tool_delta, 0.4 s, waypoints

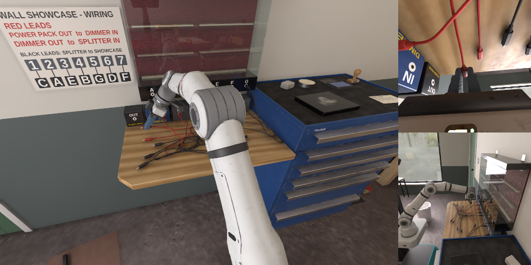R -224 425 632, -56 82 -12, 21 0 -98, 11. Base. Camera 480, 0 59 81, 100 0 0

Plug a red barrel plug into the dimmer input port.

R496494483539500556489 B499500500
